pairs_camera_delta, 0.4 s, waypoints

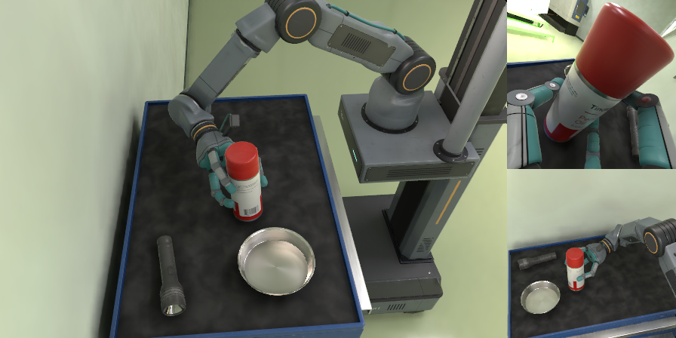R -28 44 886, 48 74 -47, -87 36 -33, 64, tips 0 -52 146, 24 20 145, -29 21 145. Camera 1737, 0 -67 -74

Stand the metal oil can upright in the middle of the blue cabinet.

position x=-26 y=-44 z=+36 rotation rx=+0.0 ry=+0.1 rz=-0.1 grip=-15 thumb thumb_x=+0 thumb_y=+20 thumb_z=-3 index index_x=-2 index_y=-16 index_z=-3 middle middle_x=+6 middle_y=-16 middle_z=-3
